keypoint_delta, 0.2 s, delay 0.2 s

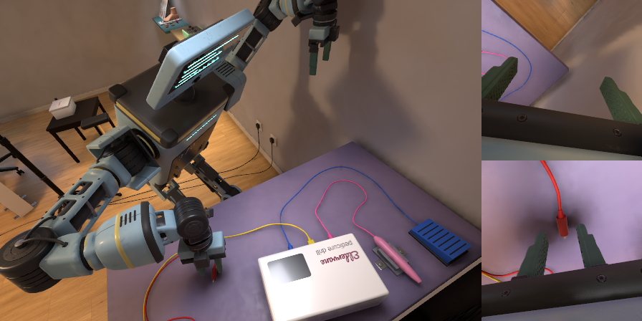R -169 641 247, 1 98 -17, 99 0 11, 38. L 223 342 786, 0 100 0, 55 0 83, 110. Base. Camera 681, -9 69 72, 99 13 0

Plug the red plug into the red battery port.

R503524500498501503499500494 L500500500 B500500500
